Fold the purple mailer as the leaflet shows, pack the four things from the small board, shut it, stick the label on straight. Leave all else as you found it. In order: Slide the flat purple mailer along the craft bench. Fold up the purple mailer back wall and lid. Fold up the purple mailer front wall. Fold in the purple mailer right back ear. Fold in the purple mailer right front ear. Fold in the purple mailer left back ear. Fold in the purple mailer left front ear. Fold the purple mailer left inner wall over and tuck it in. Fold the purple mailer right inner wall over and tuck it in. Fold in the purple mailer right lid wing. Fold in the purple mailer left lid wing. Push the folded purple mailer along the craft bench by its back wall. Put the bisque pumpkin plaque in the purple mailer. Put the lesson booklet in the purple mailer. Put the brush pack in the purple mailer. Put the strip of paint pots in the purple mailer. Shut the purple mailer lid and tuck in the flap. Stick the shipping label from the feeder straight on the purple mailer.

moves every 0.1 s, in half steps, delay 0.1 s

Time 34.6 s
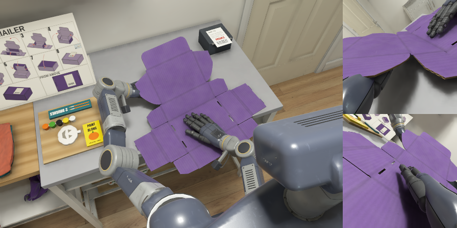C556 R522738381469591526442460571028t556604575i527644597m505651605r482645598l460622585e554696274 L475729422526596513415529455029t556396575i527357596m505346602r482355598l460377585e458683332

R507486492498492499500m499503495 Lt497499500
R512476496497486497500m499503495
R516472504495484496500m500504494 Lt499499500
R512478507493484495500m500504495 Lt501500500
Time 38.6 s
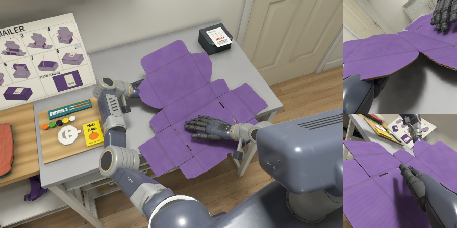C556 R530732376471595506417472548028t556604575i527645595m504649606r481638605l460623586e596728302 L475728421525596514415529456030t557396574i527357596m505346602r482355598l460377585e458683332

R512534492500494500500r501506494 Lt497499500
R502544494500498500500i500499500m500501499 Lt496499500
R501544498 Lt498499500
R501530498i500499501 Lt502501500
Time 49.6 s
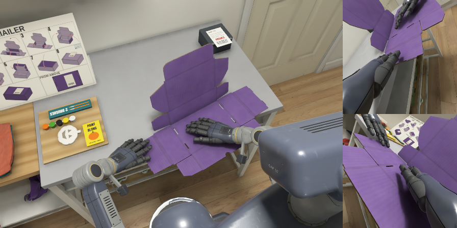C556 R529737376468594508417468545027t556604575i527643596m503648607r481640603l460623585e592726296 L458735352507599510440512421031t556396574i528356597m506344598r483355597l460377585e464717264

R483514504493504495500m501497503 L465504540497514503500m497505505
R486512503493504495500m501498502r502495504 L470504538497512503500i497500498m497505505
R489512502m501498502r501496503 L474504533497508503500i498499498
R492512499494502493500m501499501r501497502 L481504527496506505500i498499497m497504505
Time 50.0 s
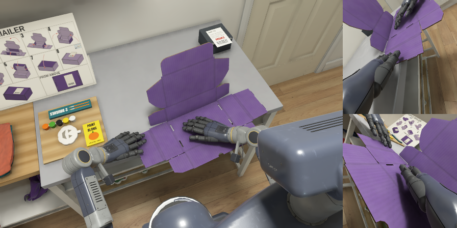C556 R526737377468594509419468549027t556604575i527643596m503650606r482641602l460623585e594727298 L451735360508599510431513429030t555396574i527356597m505344599r483355597l460377585e453710272

Rm501499501r501497502 L490502515i498498496
R499510497m501499501 Li498498495
R499508497495498496500m501499501 Li499498495m496506507
Rr501496505 L499504502i499497494
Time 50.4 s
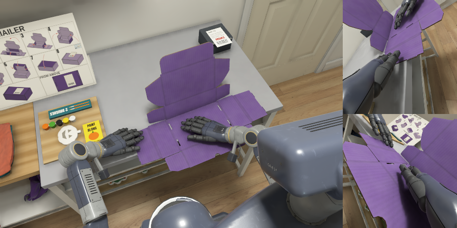C556 R525738378469595508419469550028t556604575i527643596m503652604r482642599l460623585e595727300 L448735363508599509428512431031t555396574i526356596m505344599r483355597l460377585e450708275

R501508496r501497504 Li500497493m496507508
Rm502499501 Li501496492
Rr501497504 Li502500500m496508509
Rr501497503 L499504504i501502504m496509510
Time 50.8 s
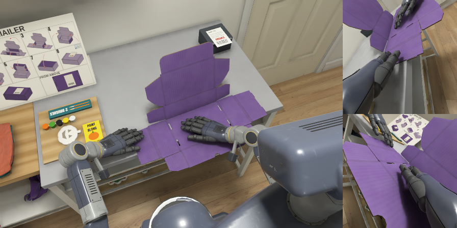C556 R525738378469595508419469550029t556604575i527643596m504653603r483643599l460623585e595727300 L448735363507599510428512431032t555396574i526353591m505344599r482355597l460377585e450708275

R500506496m501499501r501498503 L500504506i500505507
R500506494 L498506510i500504505m496510510
R503506493r500498503 L499506513495498502500m496510510
R503506493 L500506511m496510511
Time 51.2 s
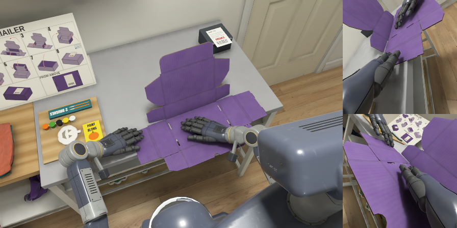C556 R525738377469595508419470550029t556604575i527643596m505654601r482645598l460623585e595727300 L448735364508599510428513431030t555396574i527356596m505345600r482355597l460377585e450708275

Rr501495505 L500508506
R501498496m500498503r502494507 L500502504
R502472494r502495506 L499478504e481482504
R506450496497496497500r502496504 L497456503m496509509
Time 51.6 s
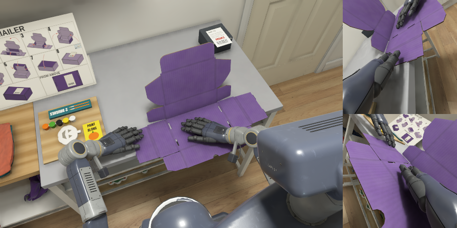C556 R525738377470595507419470550029t556604575i527643596m505653602r482645598l460623585e594727299 L448734365509599510428513431029t555396574i527356597m505346602r482355597l460377585e450708276

R521448506498490495500m500500499r500499500 L499452504494504504500m498508507
R536456512494484493500m500501498r499502498 L504458506496508505500m501497497
R542460514492482493500r499505495 L504462506498508506500m503493493
R548456519493476491500 L503460508496512505500m503492492
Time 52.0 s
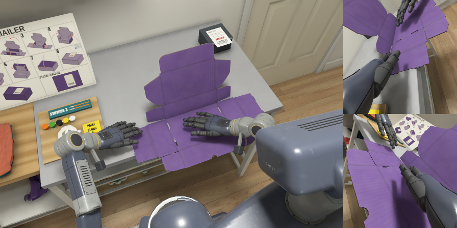C556 R528729377472596504415474546028t556604575i527643596m505652603r484639605l460623585e612728321 L447727365507599507427510432024t555396574i527357597m501356611r482355597l460377585e444702279

R562450522492468486500r500503496 L505454515496514505500m502495495
R579454518492464486500r500503496 L510450523496516505500
R592474506493460491500r499504495 L517450528496518505500
R598494495493458495500r499504496 L523450528496516505500e479452548
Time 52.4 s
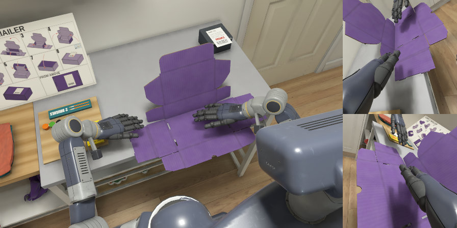C556 R540719381482598494406484529029t556604575i527643596m505653602r483642601l460623585e625719344 L448718368503600504421505439029t555396574i527357597m504347603r482355597l460377585e439695286

R599506489495460496500r499503496 L523452528498516506500
R575508489497470497500r500502497 L517464524499512504500
R536506495498484499500r500499500 L509484510499506502500
hold
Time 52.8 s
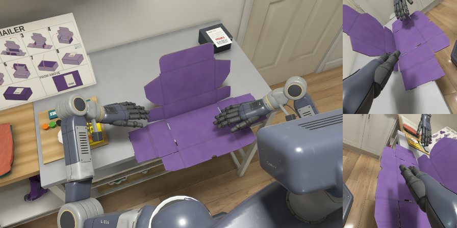C556 R562718380489598486401489499029t556604575i527643596m505653602r482646596l460623585e632716343 L452707375500600501413500450029t555396574i527357597m504347602r482355597l460377585e436686295

L499500497
hold
hold
hold
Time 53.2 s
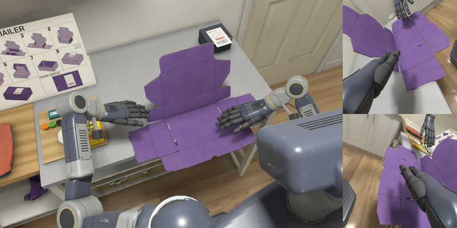C556 R563718380489598485401489497029t556604575i527643596m505653602r482644597l460623585e633716343 L453706375500600501413500451029t555396574i527357597m504347602r482355597l460377585e436686296

R501500496
hold
hold
hold
B496499500
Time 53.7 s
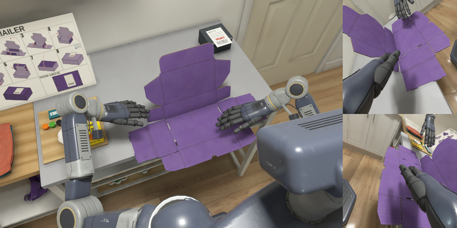C556 R563718380489598485401489497029t556604575i527643596m505653602r482644597l460623585e633716343 L453706375500600501413500451029t555396574i527357597m504347602r482355597l460377585e436686296

B485495500
B472491500
B467489501
B473491501
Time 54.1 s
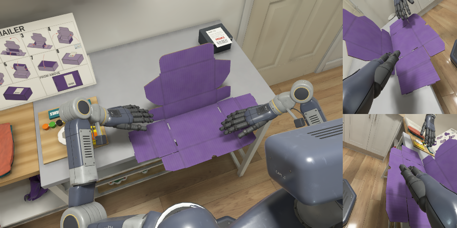C556 R568719373490598485401489497029t556604575i527643596m505653602r482644597l460623585e637716338 L457707369500600501413500451029t555396574i527357597m504347602r482355597l460377585e440686291

B487495500
hold
hold
R497502503
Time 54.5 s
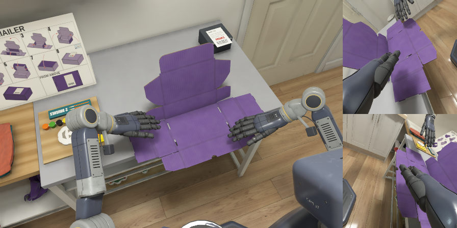C556 R572719369489598485401489497029t556604575i527643596m505653602r482644597l460623585e642716332 L461707364499600501413500451029t555396574i527357597m504347602r482355597l460377585e445686285

hold
hold
hold
hold
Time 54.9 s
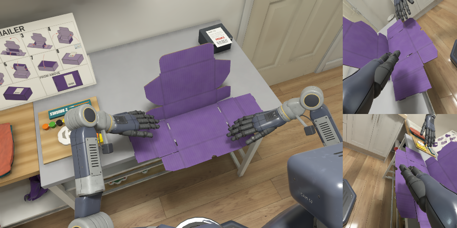C556 R572718369489598485401489497029t556604575i527643596m505653602r482644597l460623585e641716332 L461706364499600501413500451029t555396574i527357597m504347602r482355597l460377585e445686285

hold
hold
hold
Re525484508
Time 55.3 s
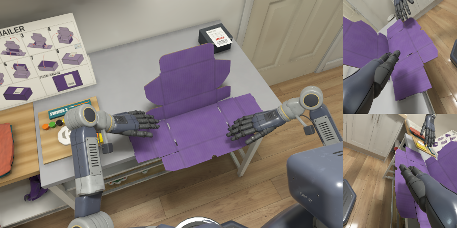C556 R572719369489598485401489497029t556604575i527643596m505653602r482644597l460623585e641716332 L461707365500600501413500451029t555396574i527357597m504347602r482355597l460377585e445686285

Re549466513
Re559454514
Re559448514
Re556442515
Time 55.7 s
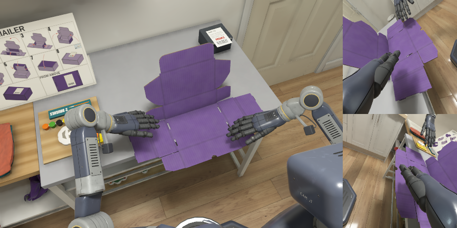C556 R572719369490598485401489496029t556604575i527643596m505653602r482644597l460623585e650710334 L461706365500600501413500451029t555396574i527357597m504347602r482355597l460377585e445686285

Re554438517
Re548434519
Re544430519
Re538426519
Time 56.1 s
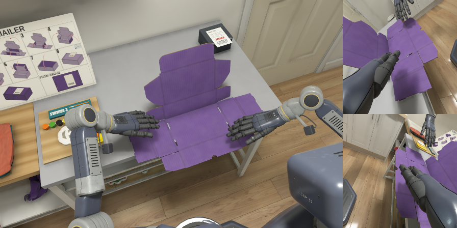C556 R572719369490598485401489496029t556604575i527643596m505653602r482644597l460623585e662696338 L461707365500600501413500451029t555396574i527357597m504347602r482355597l460377585e445686285

Re531428519
hold
Re505486504
hold
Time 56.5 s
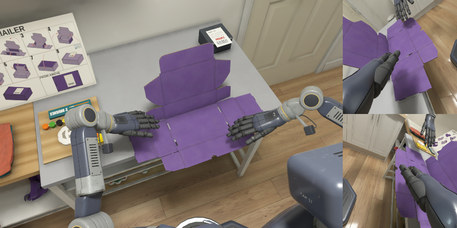C556 R572719369490598485401489497029t556604575i527643596m505653602r482644597l460623585e668683341 L461707365500600501413500451029t555396574i527357597m504347602r482355597l460377585e445686285

hold
hold
Lt504503501i500502502m500501500
Lt519519512i498510511m500507507r500503503l500500501
Lt521548530i496519518m500523516r502510510l502502503
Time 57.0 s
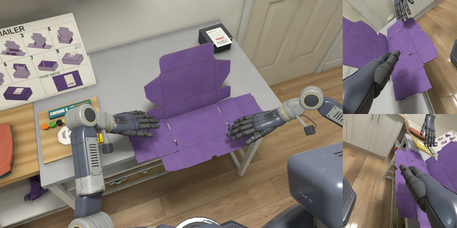C556 R572719369489598485401489497029t556604575i527643596m505653602r482644597l460623585e668682341 L461707365499600501413500451029t556396575i527357597m504347603r482355597l460377585e445686285

Lt499576544i495527521m500531519r503520516l505508510
Lt456590539i496527517m500536515r504530518l509514514
Lt445570521i498519510m500524507r503528514l509515513
Lt458537505m500513502
